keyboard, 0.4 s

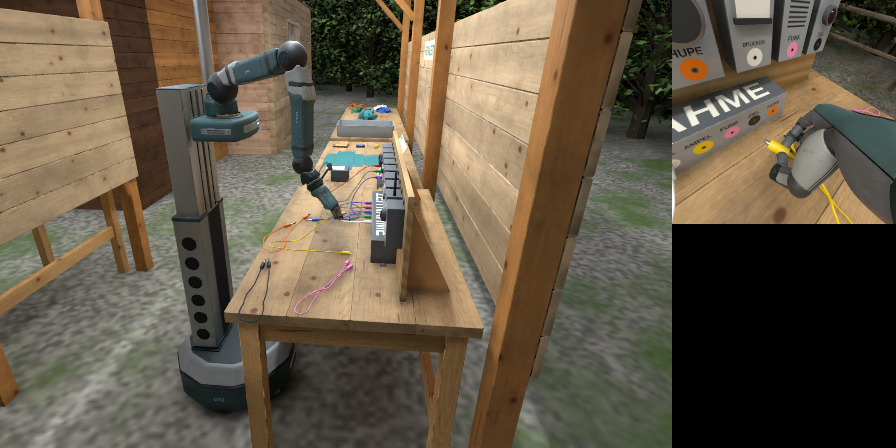R 14 553 1352, 38 87 32, 37 18 -91, 1, tips 18 36 105, 19 58 107, 6 45 63. Base. Camera 1509, 0 39 92, 100 -1 0

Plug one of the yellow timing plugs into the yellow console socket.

> d29 f37 w62 i17 e14 j12 x1 thumb 1 0 1 index 1 -1 0 middle 0 0 -1
